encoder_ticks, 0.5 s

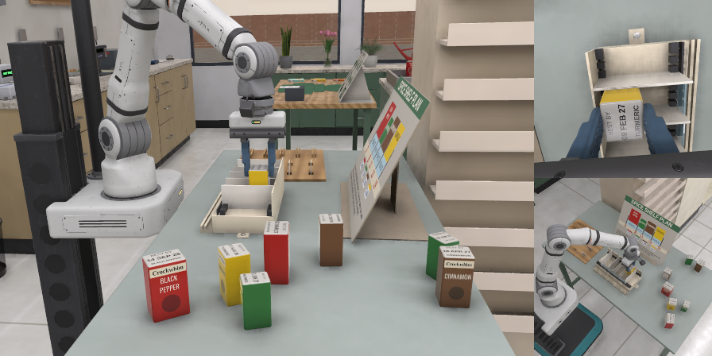R joints 39 17 104 0 59 54, 442 -311 118, 0 0 -100, -100 6 0, 39. Torso joints 399. Base. Camera 509 -1327 418, -5 95 -30, 100 4 -2
2494,2246,3228,2048,2716,2666,39,399,0,0,2048

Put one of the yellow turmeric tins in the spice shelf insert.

2495,2250,3226,2050,2719,2664,51,399,0,0,2048
